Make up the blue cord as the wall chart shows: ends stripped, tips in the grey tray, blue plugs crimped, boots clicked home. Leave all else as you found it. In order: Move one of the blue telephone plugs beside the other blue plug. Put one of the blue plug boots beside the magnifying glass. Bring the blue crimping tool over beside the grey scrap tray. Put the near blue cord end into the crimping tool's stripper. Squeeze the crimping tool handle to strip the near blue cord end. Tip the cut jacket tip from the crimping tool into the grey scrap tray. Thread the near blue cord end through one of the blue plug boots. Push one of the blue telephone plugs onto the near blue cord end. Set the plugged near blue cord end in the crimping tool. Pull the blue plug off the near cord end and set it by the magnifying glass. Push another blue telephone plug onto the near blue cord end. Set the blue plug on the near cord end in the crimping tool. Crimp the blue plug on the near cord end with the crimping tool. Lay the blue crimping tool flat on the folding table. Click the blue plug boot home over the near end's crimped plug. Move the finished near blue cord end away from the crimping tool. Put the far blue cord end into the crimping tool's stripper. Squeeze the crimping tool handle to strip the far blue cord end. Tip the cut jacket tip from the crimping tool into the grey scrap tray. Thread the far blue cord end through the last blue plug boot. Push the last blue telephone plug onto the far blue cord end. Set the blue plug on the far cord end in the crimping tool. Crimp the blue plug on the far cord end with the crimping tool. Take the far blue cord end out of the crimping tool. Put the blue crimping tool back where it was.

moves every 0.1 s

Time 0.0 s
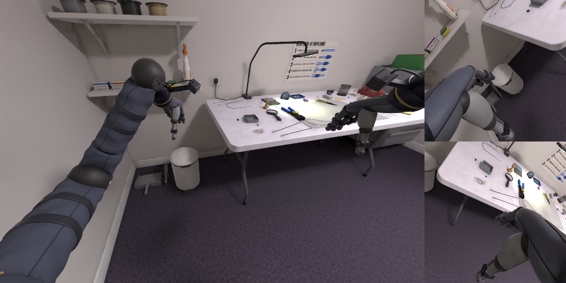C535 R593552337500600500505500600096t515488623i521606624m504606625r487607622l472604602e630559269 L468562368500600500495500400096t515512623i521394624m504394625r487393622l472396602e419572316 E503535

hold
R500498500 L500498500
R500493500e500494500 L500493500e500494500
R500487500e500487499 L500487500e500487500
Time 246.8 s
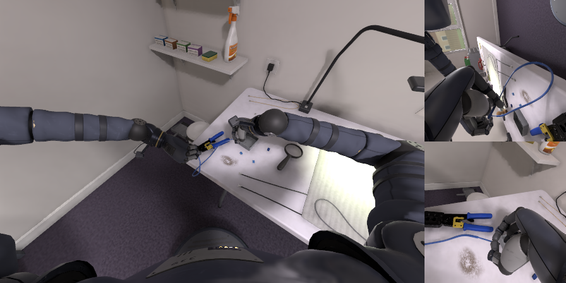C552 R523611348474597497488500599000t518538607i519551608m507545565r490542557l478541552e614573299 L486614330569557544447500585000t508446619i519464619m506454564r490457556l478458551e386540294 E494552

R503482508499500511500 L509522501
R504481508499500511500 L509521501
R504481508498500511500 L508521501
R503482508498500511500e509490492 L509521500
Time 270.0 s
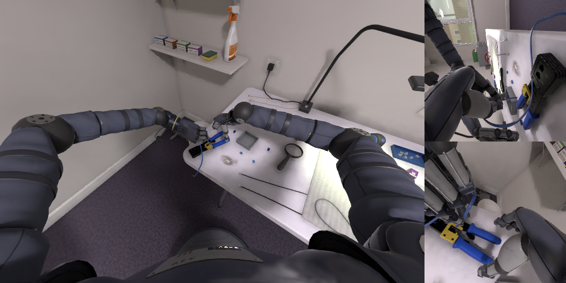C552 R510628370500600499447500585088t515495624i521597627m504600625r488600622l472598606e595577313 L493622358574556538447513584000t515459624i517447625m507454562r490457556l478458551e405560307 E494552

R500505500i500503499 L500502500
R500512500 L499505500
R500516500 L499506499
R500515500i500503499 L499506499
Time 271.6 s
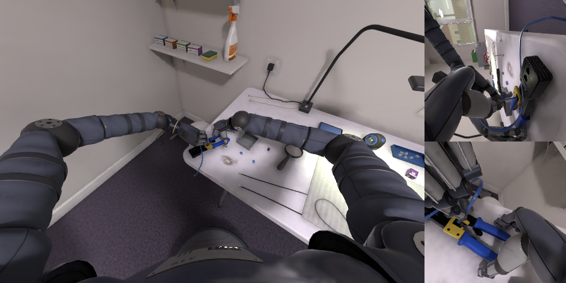C552 R510638370500600499447500585087t515495624i521596627m504600625r488600622l472598606e594582312 L493627358574556538447513584000t515459624i517447625m507454562r490457556l478458551e406563307 E494552

Ri500504498 L500505500
Ri500504499 L500504500
Ri501505498 L500504500
Ri501503499 L500504500
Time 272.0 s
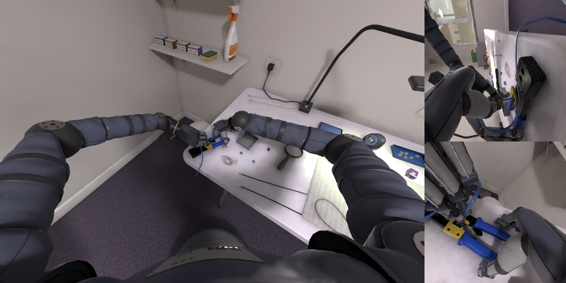C552 R510638370500600499447500585088t515495624i521597627m504600625r488600622l472598606e594582312 L493629358574556538447513584000t515459624i517447625m507454562r490457556l478458551e406565307 E494552

Ri500503499 L500504499
L500504499
hold
Ri500503499
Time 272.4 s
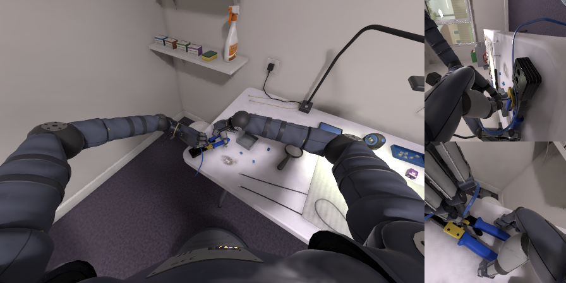C552 R510638370500600499447500585087t515495624i521596627m504600625r488600622l472598606e594582312 L493631358574556538447513584000t515459624i517447625m507454562r490457556l478458551e407566307 E494552

Ri501505498
Ri500504499
Ri500505498
Ri500503499 L500501500
Ri500503499
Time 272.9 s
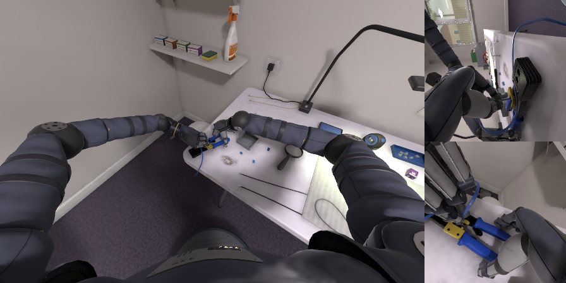C552 R510638370500600500447500585088t515495624i521596627m504600625r488600622l472598606e594582312 L493631358574556538447513584000t515459624i517447625m507454562r490457556l478458551e407566307 E494552

L500501500
hold
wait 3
Rt500507500i501503498m500495500r500495500l500495502
R499500501
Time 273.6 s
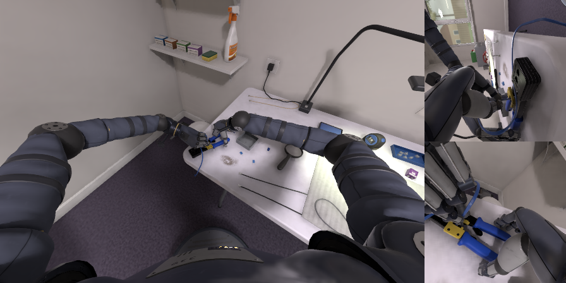C552 R510638370500600500447500585082t516499624i521596627m504597625r488597622l473594607e594582312 L493631358574556538447513584000t514459624i517447625m507454562r490457556l478458551e407566307 E494552

R499500502t500506500i500503498m500495500r500495500l500495502 Lt503491497
R499500502t499506500i500504498m500495500r500495500l500494501
R499500502t499506500i500504498m500495500r500495500l500495500
Rt500506500i500508498m500495500r500495500l500498500
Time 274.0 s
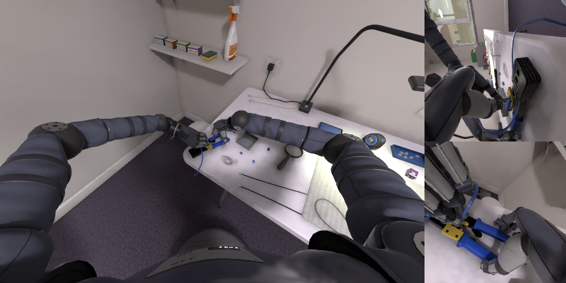C552 R509638371500600499447500585072t515506624i521595627m504590625r488591622l474583611e593582312 L493631358574556538447513584000t515459624i517447625m507454562r490457556l478458551e407566307 E494552

R499500501t500501500i500509498m500495500r500495500l499502499
R499499502m500495500r500495500l499503498
R499499502m500495500r499495500l499503498e499496502
R499500502m500495500r499495500l499508498
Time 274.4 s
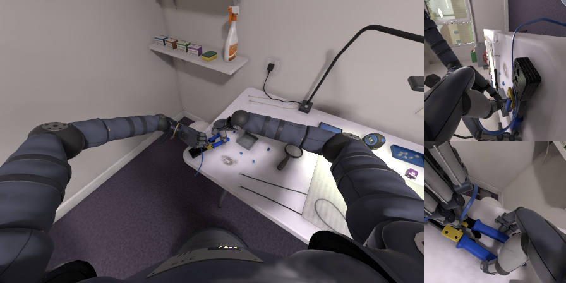C552 R509638372500600499447500585073t515505624i521602626m504584625r487585622l474582611e592581312 L493631358574556538447513584000t515459624i517447625m507454562r490457556l478458551e407566307 E494552

Rt500501500m500495500r499500500
Rm500495500r500501500
Rt501509500i500499500m500499499r500504500
R500500500t502525498i500490502m500495499
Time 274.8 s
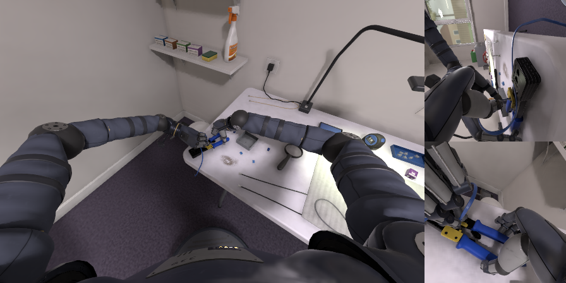C552 R509638372500600500447500585067t515507624i521598626m504582625r487587622l472590609e592581313 L493631358574556538447513584000t515459624i517447625m507454562r490457556l478458551e407566307 E494552

Rt503540493i500482503m500490498l500499500
Rt503538492i500484502m500487498r501496500l500498501
Rt504529491i500490499m500479495r501494500
Rt504528490i500491497m500476494l500498501
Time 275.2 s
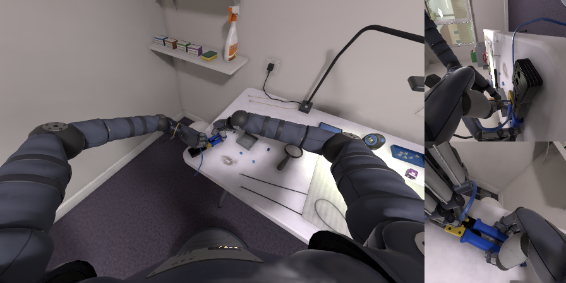C552 R509639372500600500447500585041t515525623i520581629m504581625r488584622l472588609e592581313 L493631358574556538447513584000t514459624i517447625m507454562r490457556l478458551e407566307 E494552

Rt504529490i500490497m501475494r500495500l500499500
Rt503530489i500490497m501475494r500495499 Lt502490497
Rt504538485i500483495m501468492r500495499l500501500
Ri500484496r500495500
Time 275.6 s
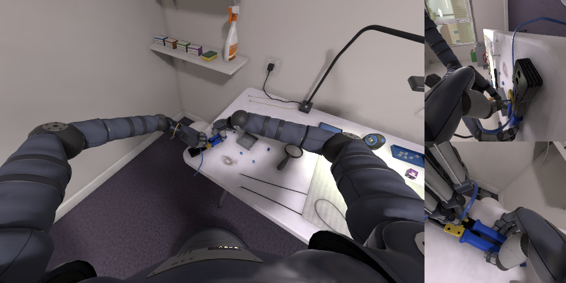C552 R509638372500600500447500585038t515523624i521576626m504577627r488580621l473586610e592581313 L492631358574556539447513584000t514460625i517448625m507454562r490457556l478458551e407566307 E494552

Rt504540484i500487497r500496500
hold
hold
hold
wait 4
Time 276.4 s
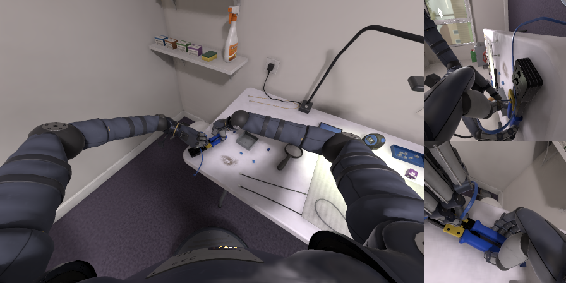C552 R509638372500600500447500585038t515523624i521576625m504576627r488579621l472587610e592581313 L492631358574556539447513584000t514460625i517448625m507454562r490457556l478458551e407566307 E494552

L500501500t503485495i502512496
Ri499489498m501471489r500496500 L500501501t503485494i502512495
L500500501i502513494
Li502514494
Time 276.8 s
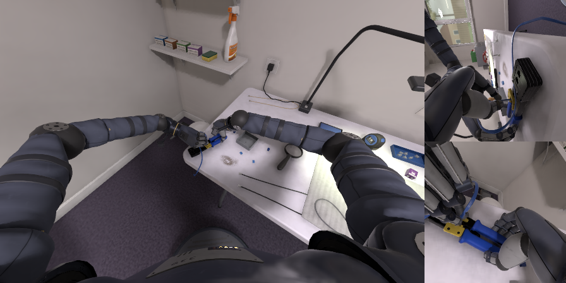C552 R509638372500600500447500585038t515522624i521576625m504576627r488578622l472587610e592581313 L492631359574556538447513584000t514459624i517448625m507454562r490457556l478458551e407566307 E494552

hold
hold
L501499500
L501498500
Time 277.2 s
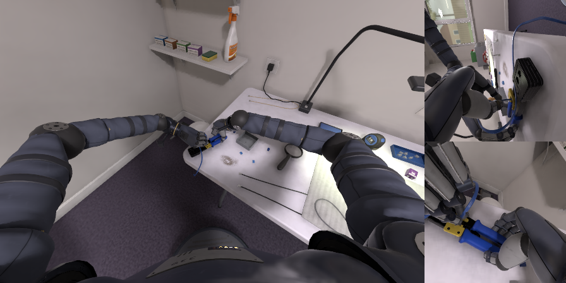C552 R509638372500600500447500585038t516522624i521576625m504576627r488578622l472587610e592581313 L492631359574556538447513584000t515459624i518448625m507455562r490457556l478458551e407566307 E494552

L500497500
L500496500
L500495500
Rt502542483i500490499m501471489r500496499 L500495499
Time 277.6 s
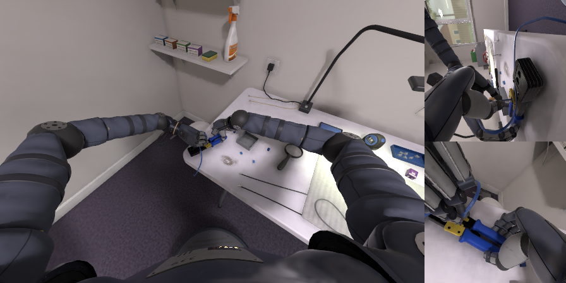C552 R509638372500600500447500585038t516522624i521576625m504576627r488578622l472587610e592581312 L492630359574556538447513584000t516460624i518448625m507455562r490457556l478458551e407565307 E494552

L500496499
hold
hold
hold
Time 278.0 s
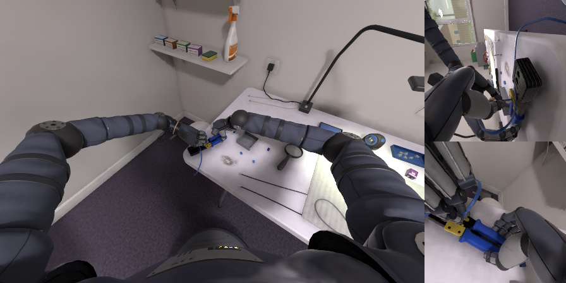C552 R509638372500600500447500585038t516522624i521576626m504576627r487577621l472587610e592581312 L492629359574556538447513584000t516460624i518448625m507455562r490457556l478458551e406565307 E494552

hold
hold
L500498500
L500496500
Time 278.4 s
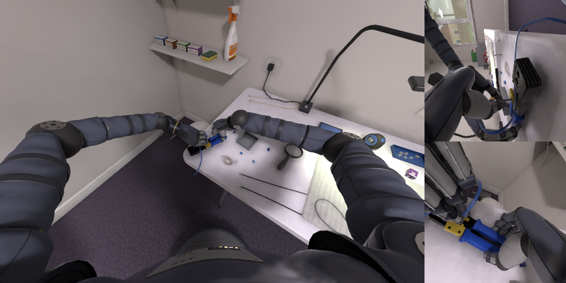C552 R509638372500600500447500585038t516522624i521576626m504576627r487577621l472587610e592581313 L492629359574556538447513584000t516460624i518448625m507455562r490457556l478458551e406565307 E494552

Rm501470488r501497500 L500495499
L500495499
L500495499
L500495500
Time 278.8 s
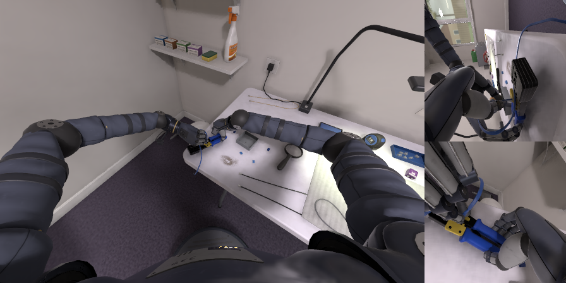C552 R509638372499600500447500585038t516522624i521576626m505576627r488577622l472587610e592581313 L492627359574556538447513584000t516460624i518448625m507455562r490457556l478458551e406564307 E494552

hold
hold
hold
hold
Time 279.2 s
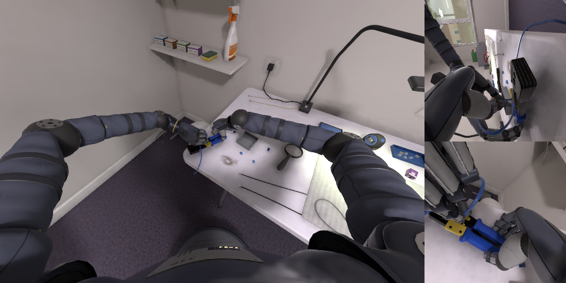C552 R509638372499600500447500585038t516522624i521576626m505576627r488577622l472587610e592581313 L492627359574556538447513584000t516460624i518448625m507455562r490457556l478458551e406564307 E494552

hold
hold
L499497499
L499496499
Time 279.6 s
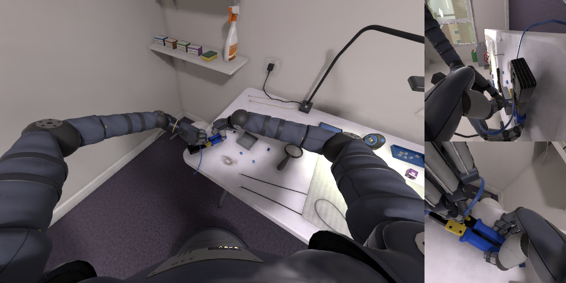C552 R509638372499600500447500585038t516522624i521576626m505576627r488577622l472587610e592581313 L492627359574556538447513584000t516460624i518448625m507455562r490457556l478458551e406563307 E494552

L500495499
Rt501542482m500469487 L500495500
L500495500e499493500
L500495500
